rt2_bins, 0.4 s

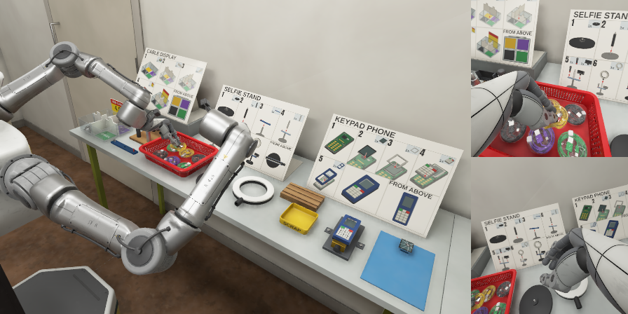R 533 -534 238, 31 64 -71, 90 -44 0, 16, tips 16 35 134, 26 67 135, 7 67 135, -11 43 71. L 593 -237 95, 29 -50 -82, -86 -52 1, 0, tips 17 -42 135, 20 -57 136, 7 -49 67, -12 -47 60. Base. Camera -169 -1055 705, 70 48 -52, 59 -81 5

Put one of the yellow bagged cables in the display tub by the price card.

0 128 128 128 128 128 128 217 128 128 128 128 128 128 128 128 128 128 128 128 103 195 146 143 145 148 255 128 128 128 128 128 128 128 128 128 128 128 128 128 128 128
